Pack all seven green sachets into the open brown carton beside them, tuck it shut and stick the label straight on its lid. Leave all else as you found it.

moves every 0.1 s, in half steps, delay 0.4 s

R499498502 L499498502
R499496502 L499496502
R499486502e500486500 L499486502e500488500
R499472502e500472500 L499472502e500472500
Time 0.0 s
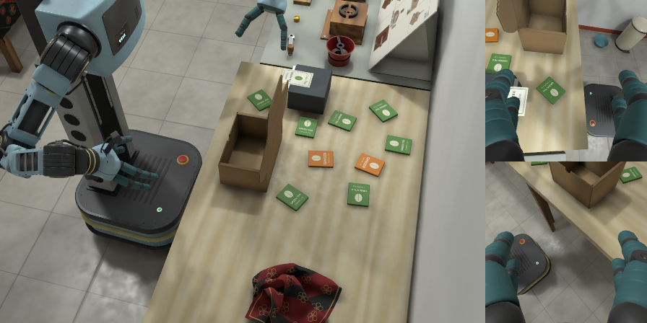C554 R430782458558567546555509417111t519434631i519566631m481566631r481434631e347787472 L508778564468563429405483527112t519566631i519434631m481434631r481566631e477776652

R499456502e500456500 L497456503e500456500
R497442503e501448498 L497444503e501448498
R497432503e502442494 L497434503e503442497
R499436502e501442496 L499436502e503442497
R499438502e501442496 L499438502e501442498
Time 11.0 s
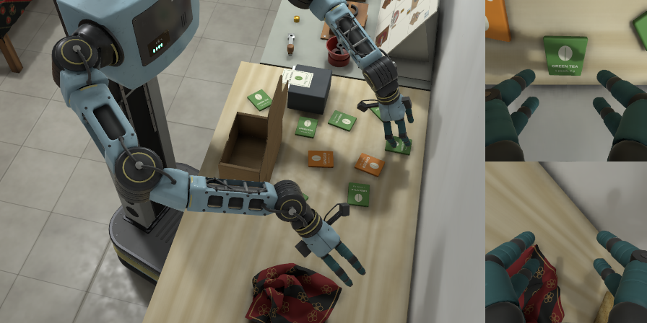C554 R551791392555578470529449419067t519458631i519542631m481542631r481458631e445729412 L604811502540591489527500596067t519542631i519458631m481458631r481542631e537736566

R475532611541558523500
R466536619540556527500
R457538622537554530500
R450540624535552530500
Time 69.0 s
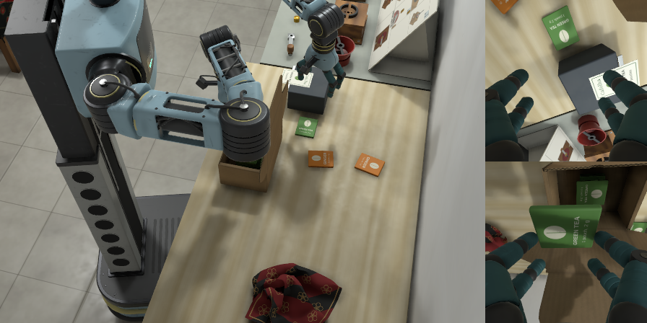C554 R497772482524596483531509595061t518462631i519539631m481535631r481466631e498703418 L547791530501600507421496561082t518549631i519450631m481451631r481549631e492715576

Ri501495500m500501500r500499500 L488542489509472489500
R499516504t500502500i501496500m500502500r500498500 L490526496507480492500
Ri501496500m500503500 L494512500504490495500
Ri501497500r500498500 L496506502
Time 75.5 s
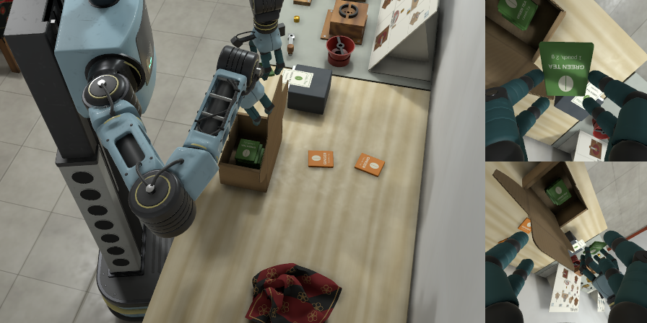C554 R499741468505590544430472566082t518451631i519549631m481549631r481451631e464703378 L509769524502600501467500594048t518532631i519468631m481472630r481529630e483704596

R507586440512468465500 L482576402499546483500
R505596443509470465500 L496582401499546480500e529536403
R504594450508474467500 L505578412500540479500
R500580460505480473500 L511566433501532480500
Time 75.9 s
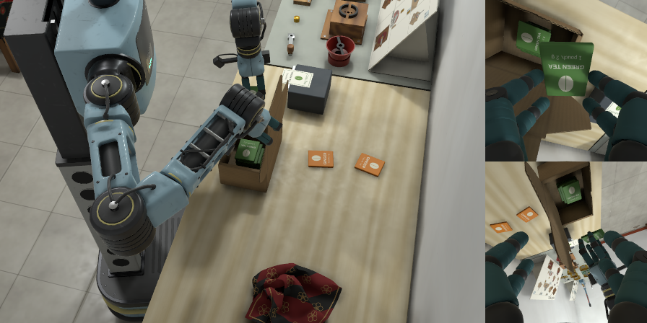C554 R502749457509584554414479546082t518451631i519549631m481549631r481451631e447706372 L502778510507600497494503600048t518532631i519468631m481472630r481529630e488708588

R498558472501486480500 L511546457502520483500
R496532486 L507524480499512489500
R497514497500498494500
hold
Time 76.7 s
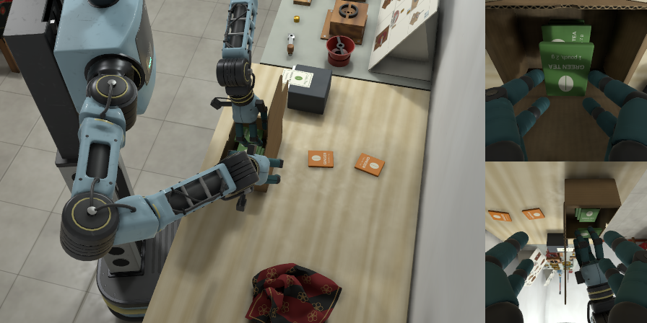C554 R504770445517576562403500526082t518451631i519549631m481549631r481451631e433707371 L503795490522597494526500596048t518532631i519468631m481472630r481529630e494717566

hold
hold
R499498504
L499500504
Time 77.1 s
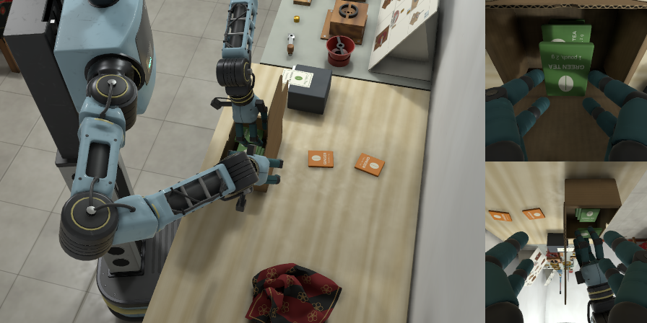C554 R504770445517576562403500526082t518451631i519549631m481549631r481451631e433707371 L503795490522597494526500596048t518532631i519468631m481472630r481529630e494717566

R499498504
hold
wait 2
L499520502
L500540500
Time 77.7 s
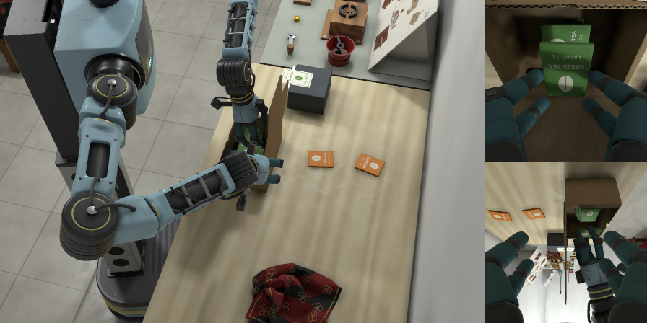C554 R504770446517576562403500526082t518451631i519549631m481549631r481451631e433707371 L503795490522597494526500596048t518532631i519468631m481472630r481529630e494717566

L500558500
L500562500500500500500
L499556502
L497544503
L497526503
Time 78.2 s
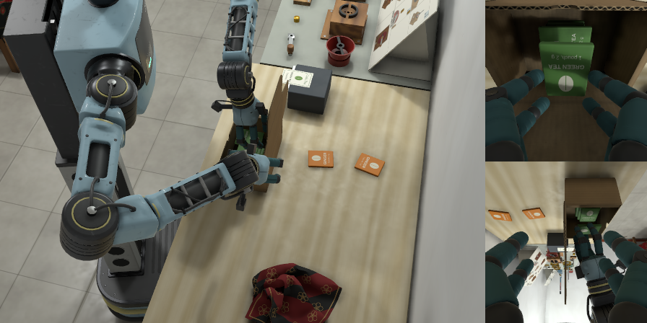C554 R504770446517576562403500526082t518451631i519549631m481549631r481451631e433707371 L503799490522597494526500597048t518532631i519468631m481472630r481529630e494718566

hold
hold
hold
hold
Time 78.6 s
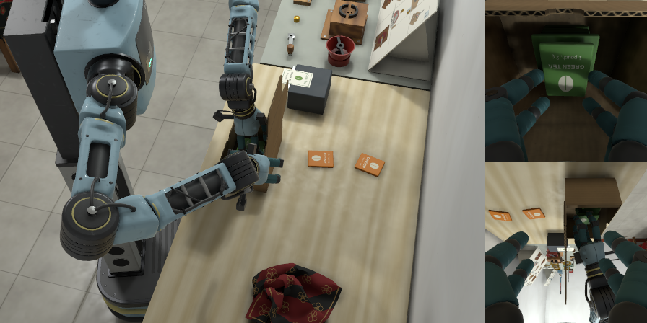C554 R504770446517576562403500526082t518451631i519549631m481549631r481451631e433707371 L503807490521598494526500597048t518532631i519468631m481472630r481529630e493724564

hold
Lt500498500i500504499
Lt500499500i500501500
Lt500501500i500499500m500499500r500501500
Lt500503500i500496500m500496500r500504500
Lt500505500i500495500m500494500r500506500
Lt500511500i500490500m500487501r500512501
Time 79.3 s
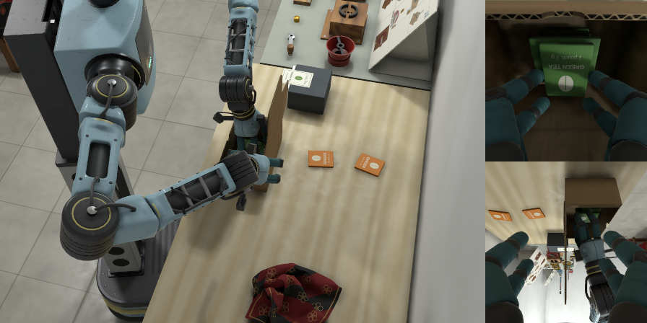C554 R504770446517576562403500526082t518451631i519549631m481549631r481451631e433707371 L503809490521597494526500597048t518532631i519468631m481472630r481529630e493725564

Lt500508500i500492500
Li500495500r500508501
Lm500496500
hold
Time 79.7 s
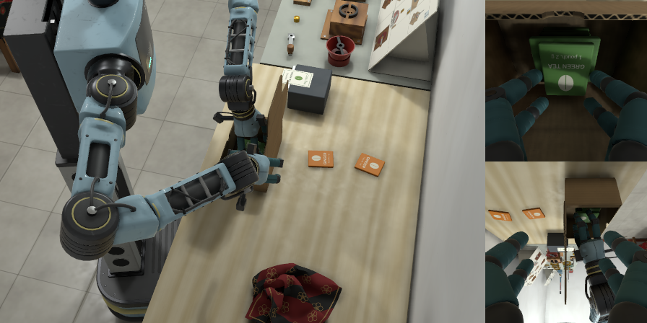C554 R504770446517576562403500526082t518451631i519549631m481549631r481451631e433707371 L503809490521597494526500597053t518534631i519465631m481469630r481531630e493725564

L499496502
L499478502
L497456503e506474505
L496434507498506499500e507460519
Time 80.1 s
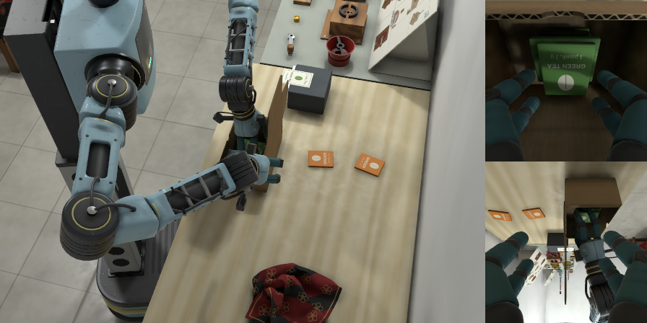C554 R504770446517576562403500526082t518451631i519549631m481549631r481451631e433707371 L503809490521597494526500597068t518542631i519458631m481459631r481541631e493725564

L496418517497514500500e505448536
L493410539494526500500e497442567
L491408562493536502500e486436592
L491412577490542502500
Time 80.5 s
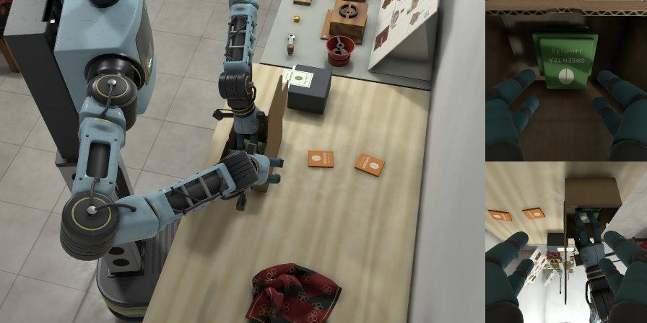C554 R504770446517576562403500526082t518451631i519549631m481549631r481451631e433707371 L503806490522597494526500597068t518542631i519458631m481458631r481541631e493723564

L494418583489546501500
L498426578489546501500
L505432571490548499500
L511440563490548499500
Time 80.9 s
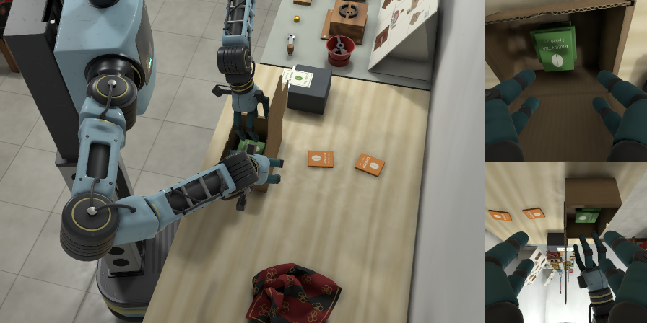C554 R504770445517576562403500526082t518451631i519549631m481549631r481451631e433707371 L502790497520597488540503591068t518542631i519458631m481458631r481541631e493714574

L515448556489548498500
L519456548487546497500
L521460542487546497500
L524466537486546495500
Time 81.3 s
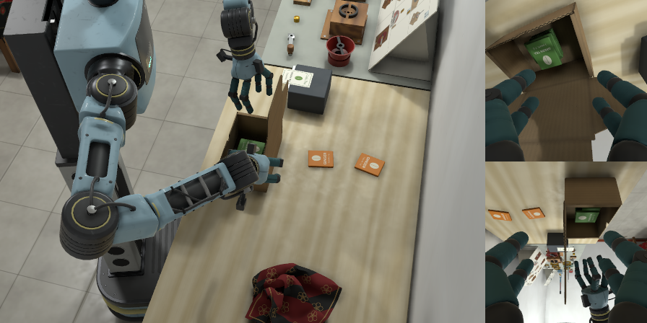C554 R504770446517576562403500526082t518451631i519549631m481549631r481451631e433707371 L503778509516596477563509577068t518542631i519458631m481458631r481541631e485706593

L526472534486546495500
L528478529484546494500
L529482528484546494500
L531488525482546493500
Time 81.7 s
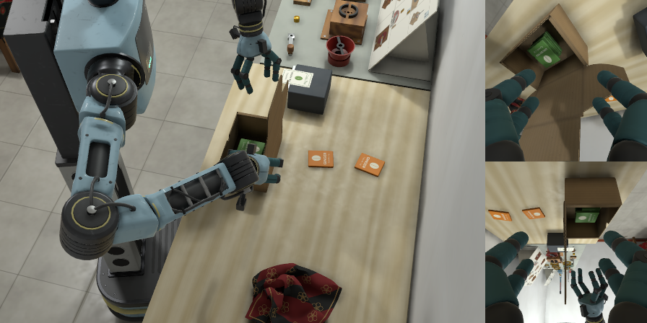C554 R504770446517576562403500526082t518451631i519549631m481549631r481451631e433707371 L506771516509594466581512557068t518542631i519458631m481458631r481541631e476703605

L533492523484544491500e492512509
Re502506501 L534496522482544490500e499512504
L535500520481544489500
L537504522481544489500
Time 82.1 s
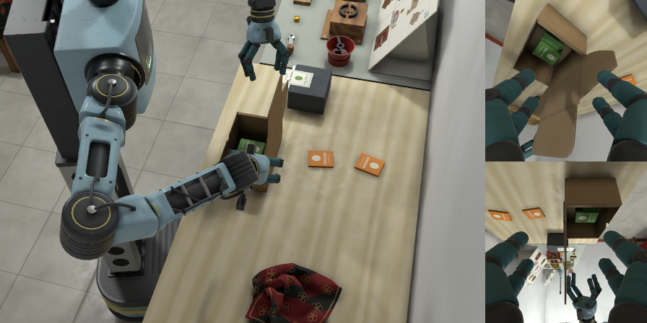C554 R504770446517576562403500526082t518451631i519549631m481549631r481451631e433707371 L510767520503591458592514536068t518542631i519458631m481458631r481541631e471705610

L540508521479542487500
L541512520478540489500
L540514519478538489500
L535514517482530490500
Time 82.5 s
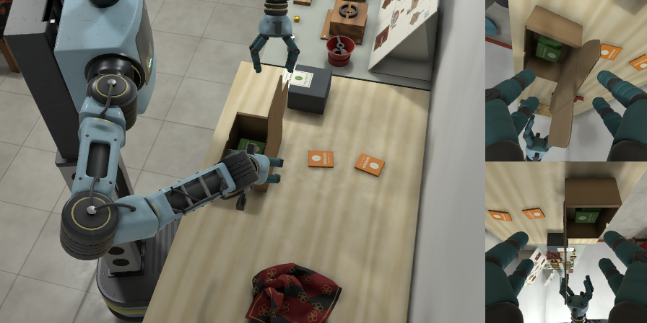C554 R504770446517576562403500526082t518451631i519549631m481549631r481451631e433707371 L516767524494585448599511506068t518542631i519458631m481458631r481541631e470707610

L528514514487524491500
L516508509
L506504505495506496500
L502500501
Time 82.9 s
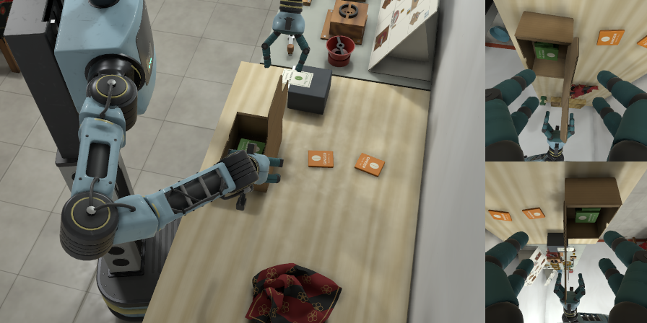C554 R504770446517576562403500526082t518451631i519549631m481549631r481451631e433707371 L523768527486579440598504482068t518542631i519458631m481458631r481541631e472712609

hold
hold
hold
hold
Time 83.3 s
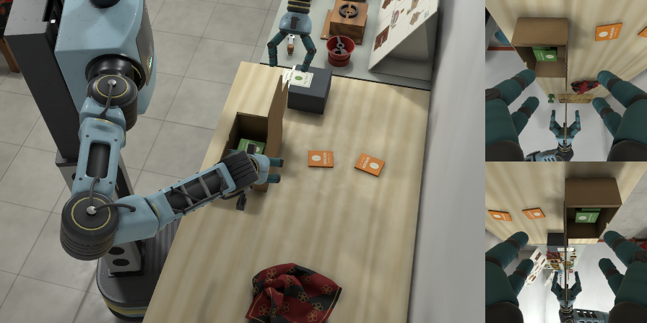C554 R504770446517576562403500526082t518451631i519549631m481549631r481451631e433707371 L526770528483577438597501474068t518542631i519458631m481458631r481541631e474715607

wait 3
R499498502
R503498503500498500500 L499500502 B499501498
R507498504 L503500503 B497502496
R512500505 L503498505500498500500 B496503495
R514498505500496500500 L505498507500496500500 B495503493
R522498506500496500500 L508498509500494500500 B494504491
R527498505500494500500 L511500512500494500500 B493506489
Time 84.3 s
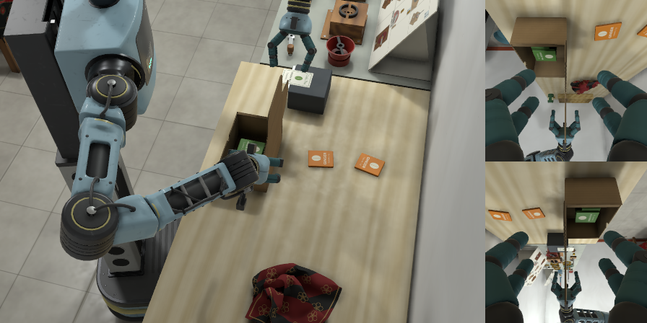C554 R504770446517576562403500526082t518451631i519549631m481549631r481451631e432707371 L526770528484577438597500474068t518542631i519458631m481458631r481541631e474715607

R530500508500494500500 L512500513500494500500 B492507487
R536498510498492499500 L512500516500494500500 B490507486
R539498510498492499500 L515498516500492500500 B489507485
R542498510498492499500 L515498516500490500500 B489508484
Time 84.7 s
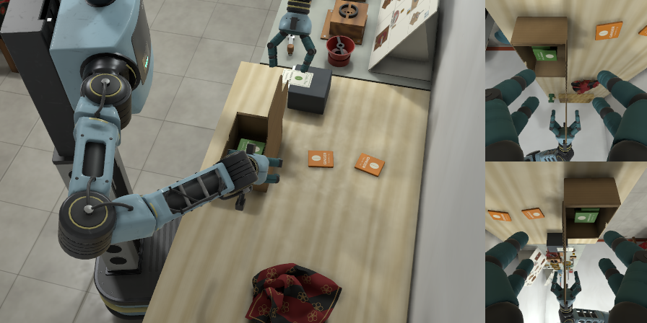C554 R503770446517576562403500526082t518451631i519549631m481549631r481451631e431708372 L526770528483577438596500474068t518542631i519458631m481458631r481541631e474715607

R545500510500492500500 L517498517500490500500e499494502 B489509482
R550500512500492500500 L520500520500490500500e499494502 B488509481
R552498513500490500500 L521500521501490498500e499496502 B487509481
R552498513500490497500 L521500521501490498500e499496502 B487510481
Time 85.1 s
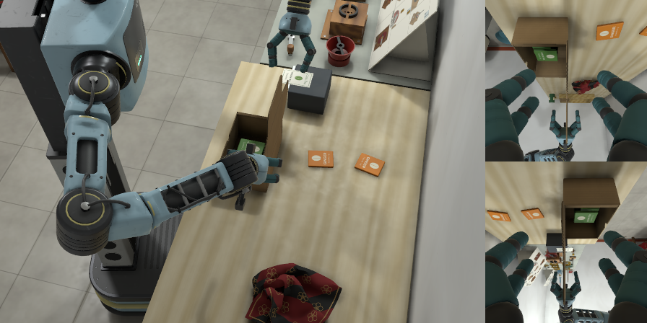C554 R503770446517577562403500526082t518451631i519549631m481549631r481451631e429709374 L526770528483576438596500473068t518542631i519458631m481458631r481541631e474715607

R550498512500490497500e563504516 L521498521500490500500 B487510480
R553498512500490497500e566500518 L521498521500490500500 B487510480
R556498512498490499500 L523498520500488500500 B486510480
R553498512500490500500 L523498520500488500500 B486510480
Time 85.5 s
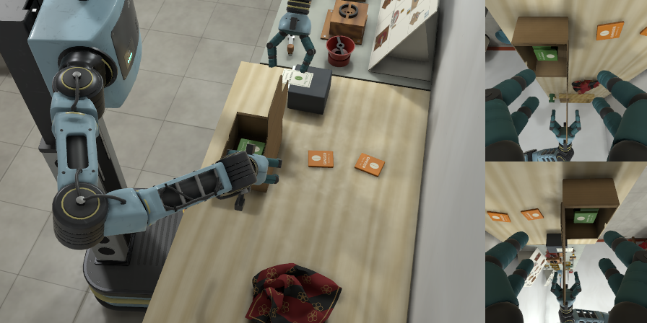C554 R503770446516577562403499526082t518451631i519549631m481549631r481451631e427710378 L526770528483577438596500473068t518542631i519458631m481458631r481541631e474714608

R552498513500490500500 L520498520500488500500 B487510480
R550498512498492499500 L520498520498490499500 B488510481
R550498512498492499500 L521500518498490499500 B488509482
R548500512498492499500 L520500517500490500500 B489508483
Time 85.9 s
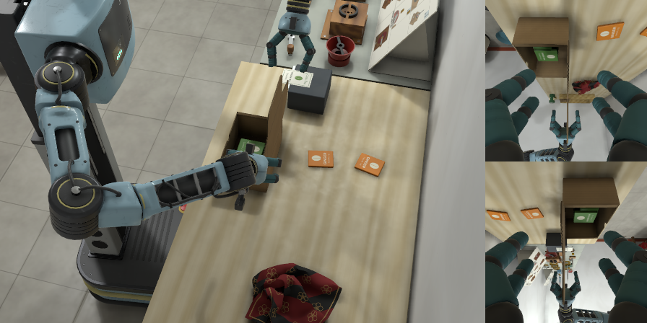C554 R503770446517576562403500526082t518451631i519549631m481549631r481451631e424711384 L525770528483577438596501473068t518542631i519458631m481458631r481541631e475714608

R542500510500492500500 L515500516500492500500 B490508484
R539500507500492500500 L514498515501492498500 B490507485
R536498510501494498500 L514500515501492498500 B491506487
R532498509500494497500 L512498513 B492506489
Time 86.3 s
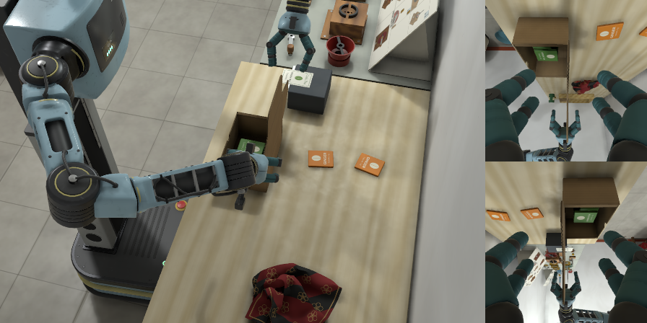C554 R503770446516577562403500526082t518451631i519549631m481549631r481451631e422712390 L526770529483576438597500474068t518542631i519458631m481458631r481541631e475714609

R527498508498496499500 L512498511500494500500 B493505490
R524498505498496499500 L509500511 B494504491
R519498503 L506500508500496500500 B496503493
R513498503500498500500 B497503496
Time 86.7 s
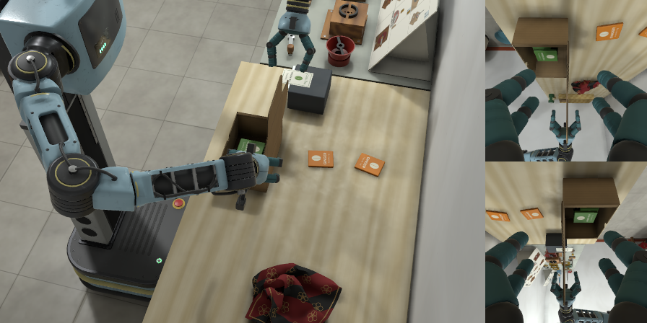C554 R503770446516577562403499525082t518451631i519549631m481549631r481451631e420713396 L526770529483577438597500474068t518542631i519458631m481458631r481541631e475714610

R507500501500498500500 L503498503500498500500 B498502498
hold
L499498502
hold
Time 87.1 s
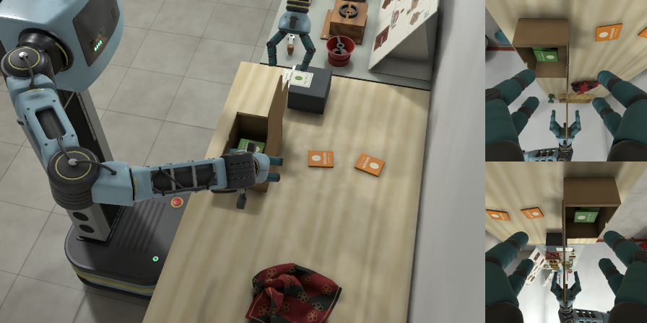C554 R504770446516577562403500525082t518451631i519549631m481549631r481451631e420714400 L526770529483577438597500474068t518542631i519458631m481458631r481541631e475714610

R497498500
hold
hold
hold
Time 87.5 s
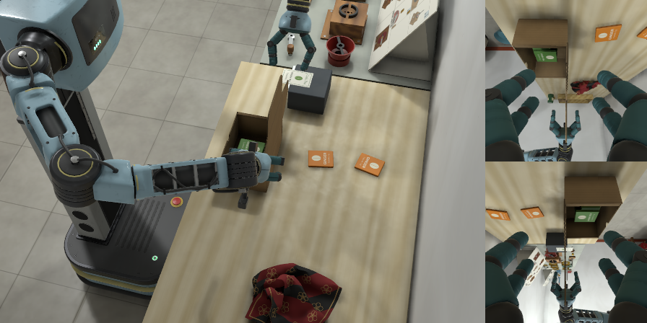C554 R504770447516577562403500525082t518451631i519549631m481549631r481451631e420714401 L526770530484577438597500475068t518542631i519458631m481458631r481541631e475714610

R501518514t500502500i500499500m500498500r500503500 L496516483t501497500i500502500m500502500r500498500
R506538527500502500500t500512500i500489500m500488500r500513500 L493536465t501488500i500511500m500512500r500488500
R510554538 L490550451500502500500
R513556543t500511500i500489500m500488500r500512500 L489556448t500488500i500511500m500512500r500488500
R510552543t500512500i500489500m500488500r500512500 L488554453t500488500i500512500m500512500r500488500
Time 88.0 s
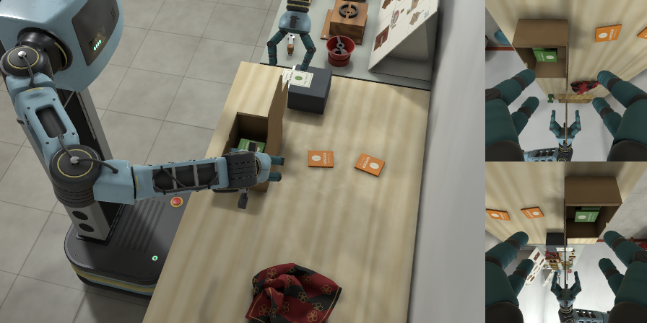C554 R504770447516577562403500525082t518451631i519549631m481549631r481451631e420714401 L526770530484577438597500475068t518542631i519458631m481458631r481541631e475714610

R507544538t500512500i500489500m500488500r500512500 L487546460t500488500i500513500m500512500r500487500
R503530527t500512500i500488500m500488500r500512500 L490530475t500488500i500513500m500513500r500487500
Rt500512500i500488500m500488500r500512500 Lt500498500i500504499m500504499r500496499
Rt500512500i500487500m500488500r500512500 Lt500496499i500506498m500507498r500494498
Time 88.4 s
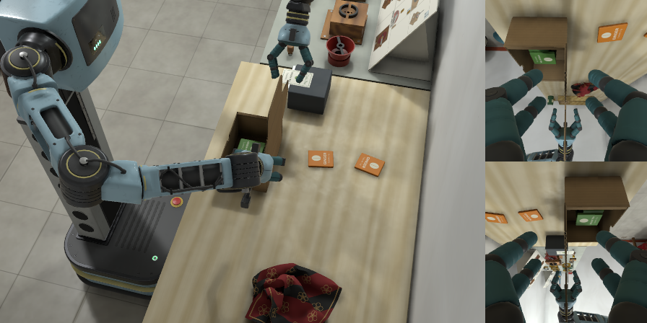C554 R506777452516577562403500526062t518462631i519540631m481538631r481462631e423717404 L525777523483577438597501474047t519531631i519468632m481468631r481531631e477718606

Rt500506500i500488500m500494500r500505500 Lt500499500i500503499m500503499r500497499
Rt500505500i500494500m500494500r500505500 Lt500495499i500507499m500506499r500494499
Rt500502499i500497499m500498499 Li500505499
Rt500505498i500495498m500494498r500506498 Lt500499500i500500501m500500501r500500501
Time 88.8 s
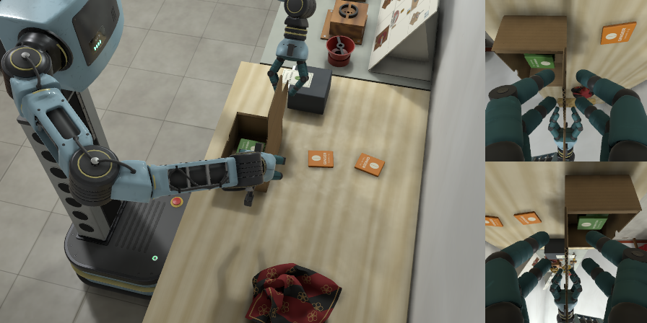C554 R507783457516577562403500526036t518476631i519528632m481526631r481475631e426720406 L524783518483577438597501474021t519518631i519480632m481481631r481518631e478721602

Rt500501500i500498500m500499500r500501500 Lt500498499i500502499m500503499r500497499
R496498499t500503500i500494499m500495499r500504499 Lt499500500i500501500m500501500r500499500
Rt500502500i500496499r500503499 Lt500501501i500499501m500499501r500502501
Rt500499500i500501500m500500501r500500501
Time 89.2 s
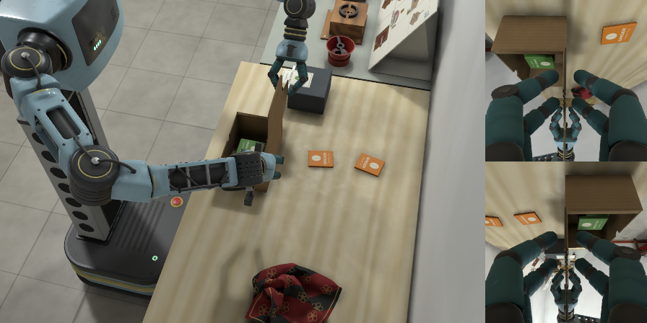C554 R507783457516577562403500526018t518483631i519518632m481518631r481482631e426720406 L524783518483577438597500474014t519515630i519485630m481485630r481514630e478721602

Ri500502501r500499501
R497500500 Lr500501500
Rm500501500
hold
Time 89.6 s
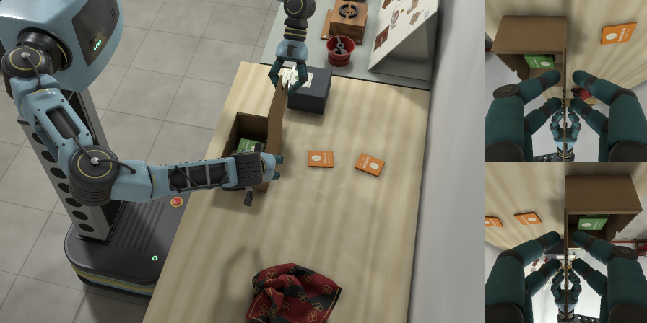C554 R507783457516577562403500526010t518487631i519513630m481514630r481486630e426720406 L524783518483577438597500474012t518515630i519486630m481487630r481513630e478721602

Rt500504500i500495500m500494500r500505500 L497500500t500495500i500506500m500505500r500495500
R497500503i500494500m500495500 L497502497
R496502505500506500500t500504500m500495500r500505500 L494502498500494500500t500494500m500506500
R492500506500516500500t500504500i500494500m500495500r500505500e489492491 L490500499500484500500t500494500i500506500m500506500r500495500
R488500505500528500500t500504500i500494500m500495500r500505500e476486482 L485500502500472500500t500494500i500506500m500506500r500495500e489486530
